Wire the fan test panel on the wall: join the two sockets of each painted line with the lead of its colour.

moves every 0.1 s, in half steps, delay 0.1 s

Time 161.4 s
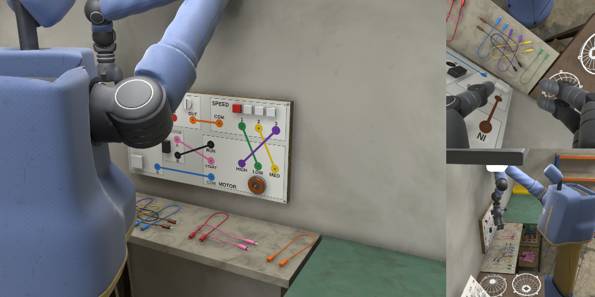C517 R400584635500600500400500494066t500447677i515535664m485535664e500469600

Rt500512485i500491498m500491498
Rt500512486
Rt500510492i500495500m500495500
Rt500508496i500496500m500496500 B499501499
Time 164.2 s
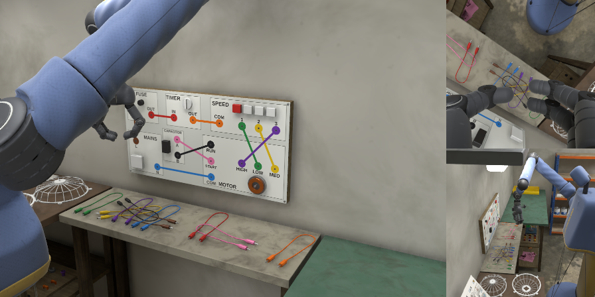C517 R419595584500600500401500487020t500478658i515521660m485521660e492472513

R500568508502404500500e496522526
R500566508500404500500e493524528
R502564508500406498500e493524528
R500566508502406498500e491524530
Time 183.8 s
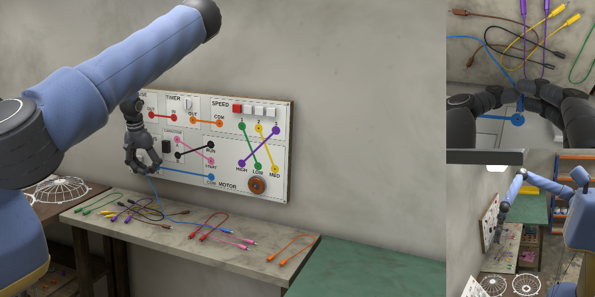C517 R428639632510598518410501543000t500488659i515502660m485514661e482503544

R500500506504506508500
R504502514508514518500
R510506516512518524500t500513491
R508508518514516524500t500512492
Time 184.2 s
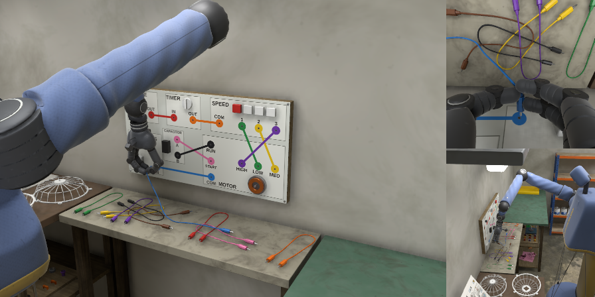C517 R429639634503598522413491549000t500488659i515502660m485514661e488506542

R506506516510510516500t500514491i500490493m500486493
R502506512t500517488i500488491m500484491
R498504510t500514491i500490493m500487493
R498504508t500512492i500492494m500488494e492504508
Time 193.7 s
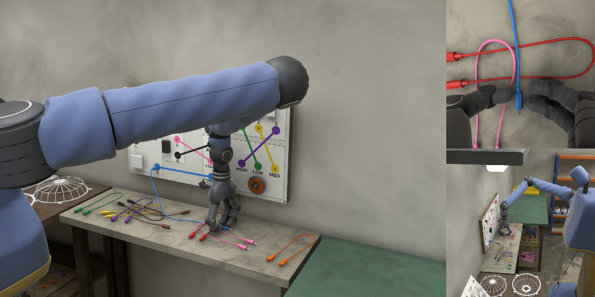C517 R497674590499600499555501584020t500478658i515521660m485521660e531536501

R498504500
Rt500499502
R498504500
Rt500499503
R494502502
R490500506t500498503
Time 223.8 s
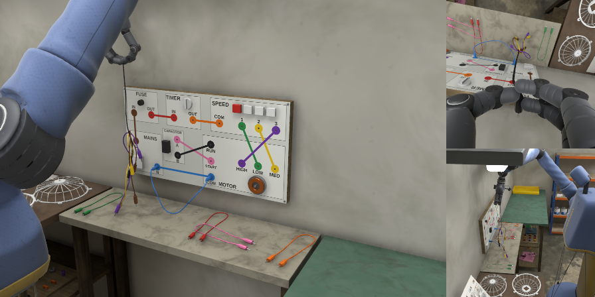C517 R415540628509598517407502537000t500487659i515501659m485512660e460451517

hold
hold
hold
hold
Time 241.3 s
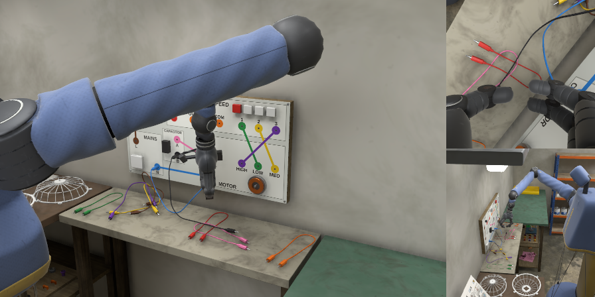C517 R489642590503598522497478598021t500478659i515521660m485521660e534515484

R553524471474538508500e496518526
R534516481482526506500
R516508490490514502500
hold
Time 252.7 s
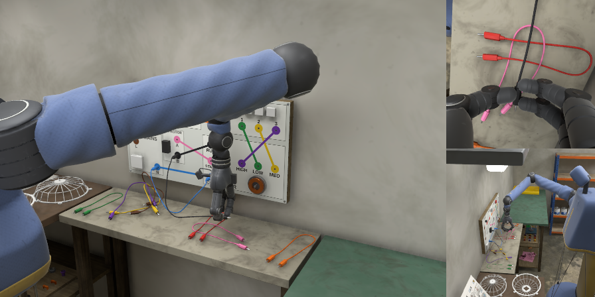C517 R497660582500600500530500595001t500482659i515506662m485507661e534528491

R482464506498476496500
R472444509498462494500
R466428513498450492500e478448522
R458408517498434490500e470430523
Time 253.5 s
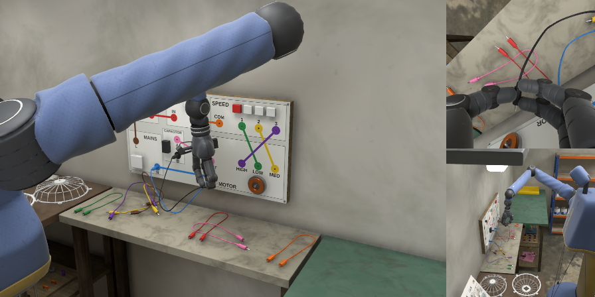C517 R483628588510599506451500587001t500482659i515506662m485507661e523500496

R457396529506422490500e480442482
R477424546506436494500e486464492
R497454556504454496500e490486506
R509484552502476498500e494502514
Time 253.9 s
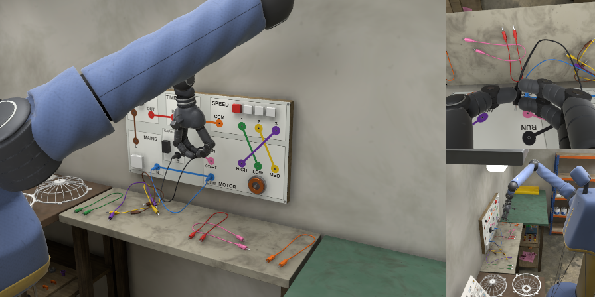C517 R476610595511598516415501553001t500482659i515506662m485507661e520491494

R513502536500492500500e498510516
R508502518
R500498504502500500500
hold
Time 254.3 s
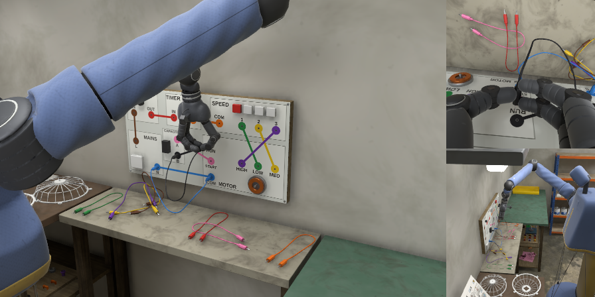C517 R479609604510598517410501543001t500482659i515506662m485507661e518491497

hold
hold
R504504514502496496500
R509510530504492494500
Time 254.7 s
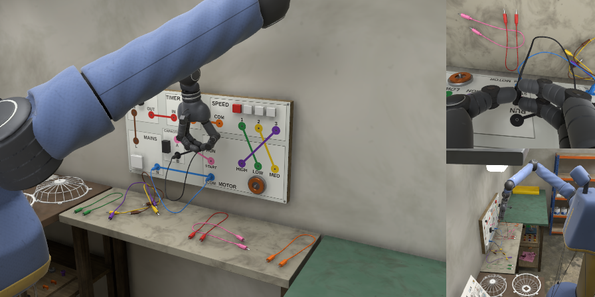C517 R479608604510598518410501543001t500482659i515506662m485507661e518491497

R513514538506490494500
R515514538506490494500
R510512526
R504506514502498498500
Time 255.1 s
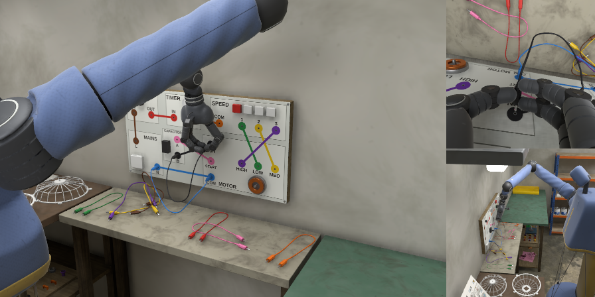C517 R483612612512597522407503536001t500482659i515506662m485507661e517495501

R500502508
R500502508e496504508
R502502508
R504502510
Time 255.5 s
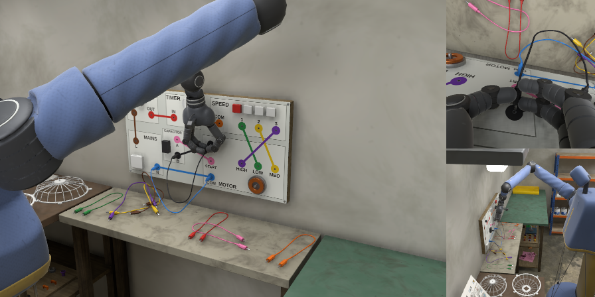C517 R483613614513596523407504536001t500482659i515506662m485507661e517495502

hold
hold
R496498496
R488492482
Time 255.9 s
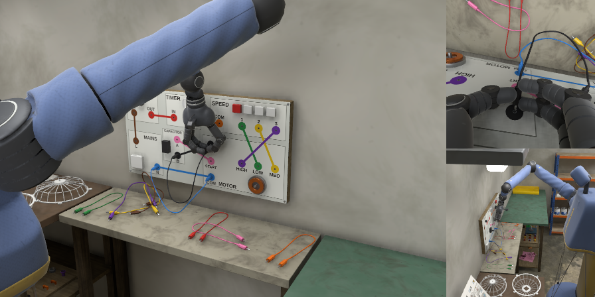C517 R484613614513596524407504536001t500483659i515506662m485507661e517495502

R483488472
R483482470
R486484480
hold
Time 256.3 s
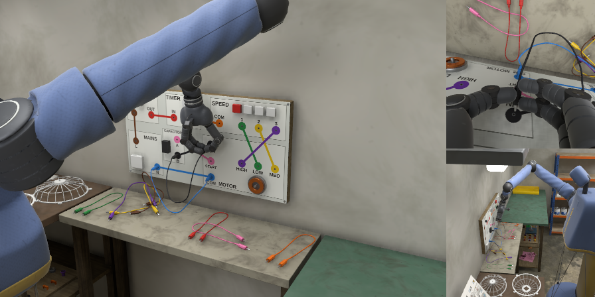C517 R481612610513596524407504536001t500482659i515506662m485507661e518493499

hold
hold
hold
hold
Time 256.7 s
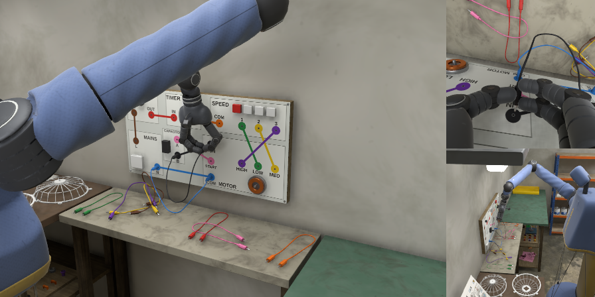C517 R481611609513596523407504536001t500482659i515506662m485507661e518493499

R500492506494506504500
R502488514490510508500
R502494514
R504504510498502502500e496504512
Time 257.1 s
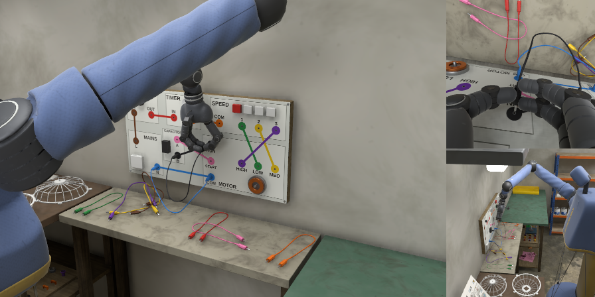C517 R481610611510598519408502539001t500482659i515506662m485507661e517493501

R504506508e498506510
R502502508
R500502506
R500500506
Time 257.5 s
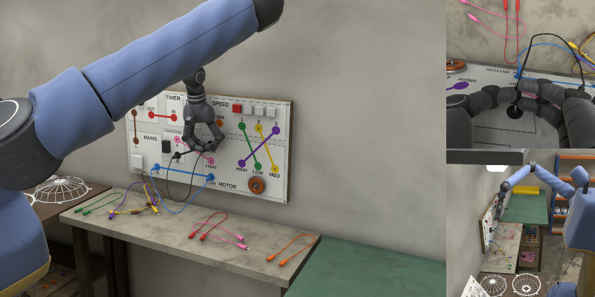C517 R483612613510598518409502540001t500482659i515506662m485507661e516494503

hold
hold
hold
hold
R498494502
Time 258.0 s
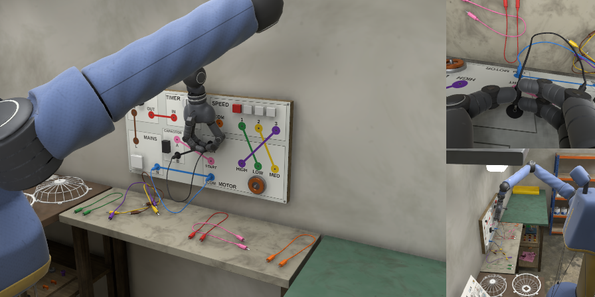C517 R483612614510598518408502540001t500482659i515506662m485507661e516494504

R500492504
R500492504
R502492508
R504492514
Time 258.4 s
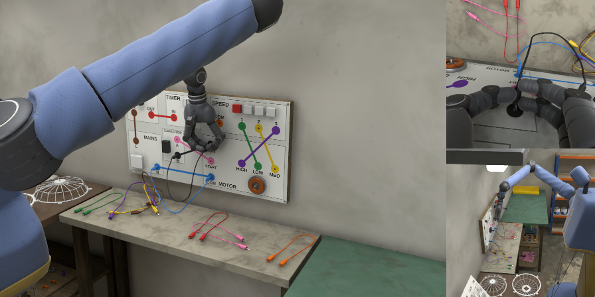C517 R483612614509598518408502540001t500483660i515506662m485507662e515494504

R508492518
R508492520t500527481i500477483m500476484
R510492524502500498500
hold
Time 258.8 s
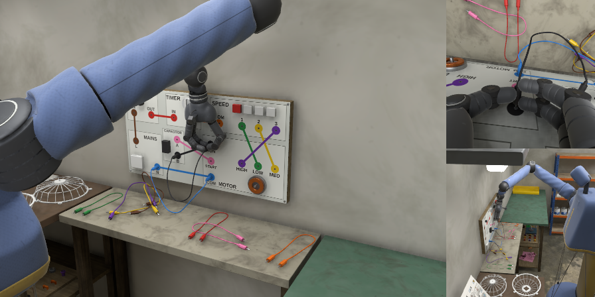C517 R484612615509598517409502540001t500482660i515506662m485507662e515495505

hold
hold
hold
hold
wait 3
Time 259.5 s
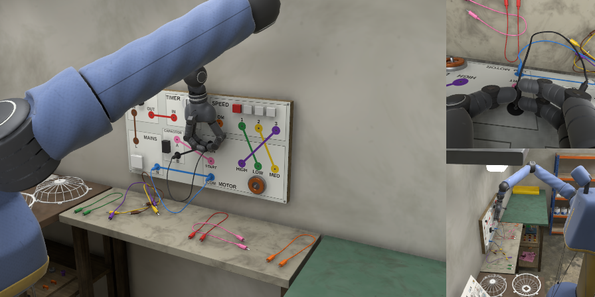C517 R484612615510598517409502541001t500482660i515506662m485507662e515495506

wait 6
R504494512t500525483i500479485m500478485
R498496500t500515490i500492491m500490492
R498498498t500502496i500508496m500506496
Rt500496499i500514498m500513498
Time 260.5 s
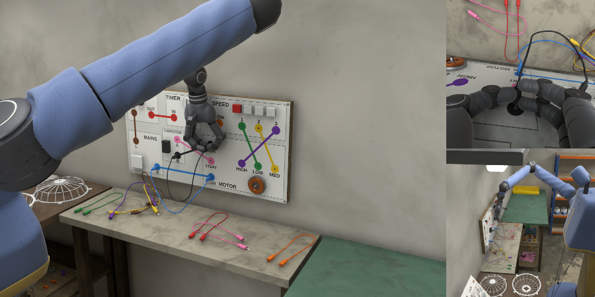C517 R484612615510598518409502541002t500482660i515506662m485507662e515495505

Rt500494501i500514500m500513500
R492492498t500494502i500512501m500510501
R486482486i500505500m500503500
R483472472t500500499i500500501e502484482
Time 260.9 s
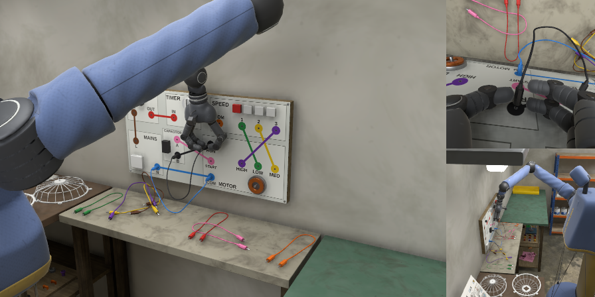C517 R483612615510598518409502540022t500477659i515522660m485521660e516494503

R473472453i500498500m500499500e507480470
R465476439t500501500e511486466
R473476447500502500500
R485478470500504502500
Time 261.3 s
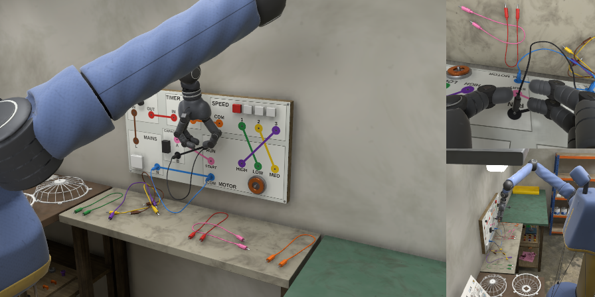C517 R479607605510598519409502540021t500478658i515521660m485521660e517490497

R504484502498504502500
R517490526
R517494532498502500500
R512496524
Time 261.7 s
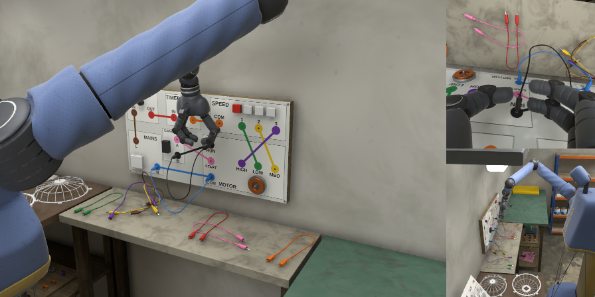C517 R479603604510598518409501542020t500478659i515521660m485521660e517489496

R504496510
R498496502
hold
hold
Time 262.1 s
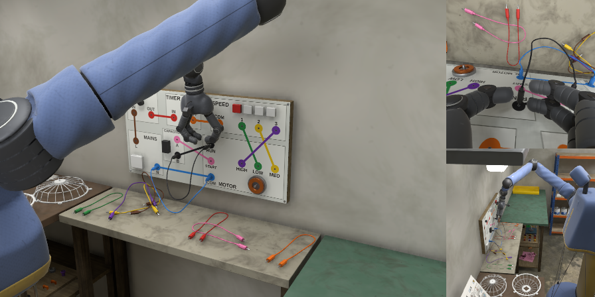C517 R481603608510598518410502543020t500478659i515521660m485521660e516490498

hold
hold
hold
R496498500
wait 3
R500510504502500500500e504508502
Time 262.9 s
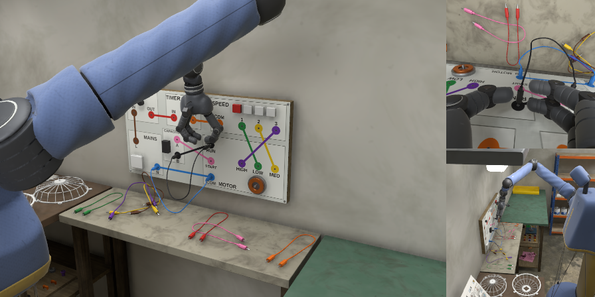C517 R481603608510598518410502543020t500478659i515521660m485521660e516490498

R504524508
R504532508
R502530508
R498516504
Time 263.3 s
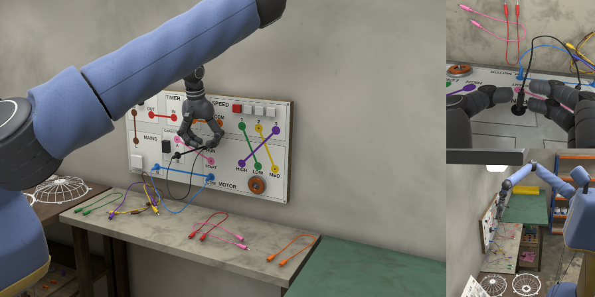C517 R482608609510598518410501543020t500478659i515521660m485521660e517492500

hold
hold
hold
hold
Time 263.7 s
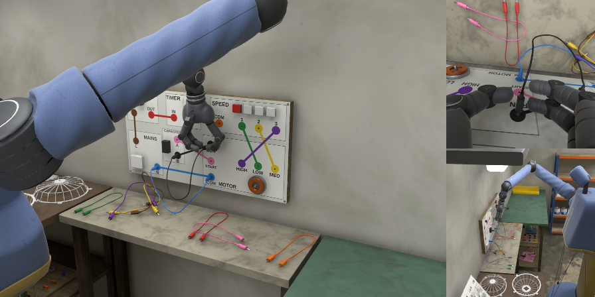C517 R482611610510598518410501543020t500478659i515521660m485521660e517494501

hold
Rt500504500i500495500m500495500
hold
Rt500504500i500495500m500495500
Rt500504500i500495500m500495500
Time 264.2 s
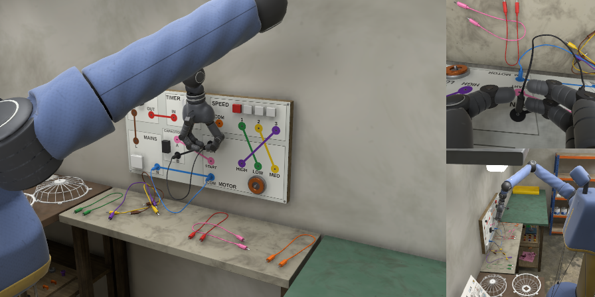C517 R482611610510598518410501543012t500482659i515516660m485516660e517494501

Ri500495500m500495500
Rt500504500i500495500m500495500
Rt500504500i500495500m500495500
Rt500504500i500495500m500498500
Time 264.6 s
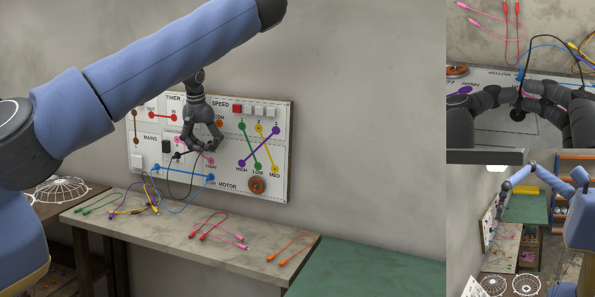C517 R482611610510598519410501543003t500486659i515511660m485512661e517494501

Rt500503498i500497499m500496498
Rt500512491i500492494m500488493
Rt500521484i500484489m500480487
Rt500524482i500483489m500477486
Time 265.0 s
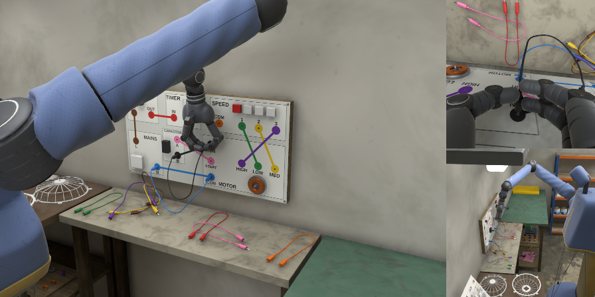C517 R482611610510598519410501543000t500487658i515505657m485513661e517494501

R500496506t500522484i500488493m500475484
R506494514m500473483
R510496520t500516489i500487494m500484490
R510498520t500517489m500486491
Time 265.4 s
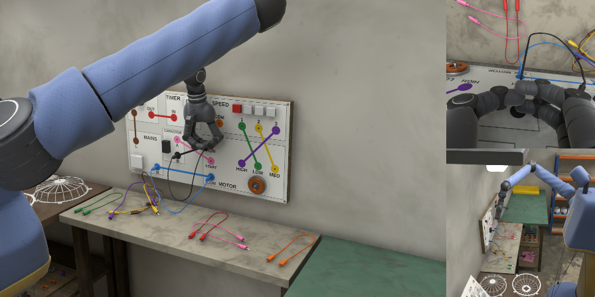C517 R484610612510598518410501543000t500495654i515501654m485502657e517494501

R508498514m500486491
R506498504t500514491i500490496m500489493
R504500498t500510494i500493498m500492495e502502498
R502498496t500509494i500494498m500493495
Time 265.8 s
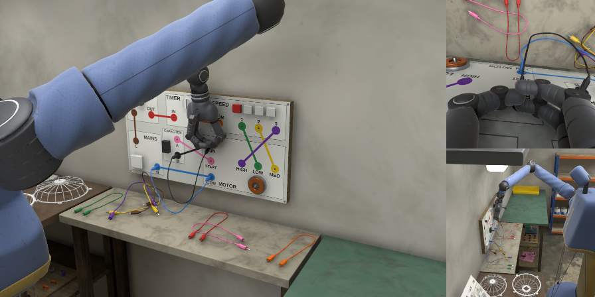C517 R486611615510598518410501543000t500495655i515502656m485502658e516495503

R500498496t500506496i500496499m500495496
Rt500503498i500499501m500498498
Rt500502498i500500501m500499498
Rt500501499i500501501
